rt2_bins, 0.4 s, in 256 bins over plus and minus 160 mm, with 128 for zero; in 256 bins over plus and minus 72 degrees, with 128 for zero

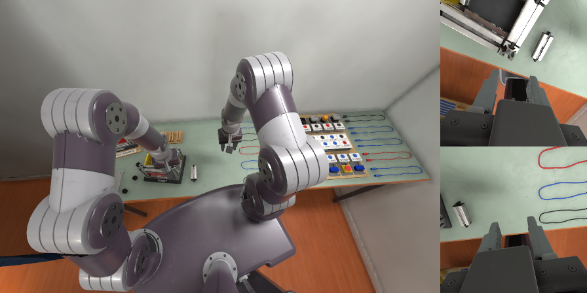R 341 -214 207, 0 1 -100, -28 -96 -1, 44. L 346 57 196, 1 1 -100, -14 -99 -1, 46. Base. Camera 3 -27 888, 45 -19 -87, -39 -92 0

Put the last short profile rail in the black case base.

0 118 97 126 129 128 131 136 135 78 82 128 128 114 130 128 128 128
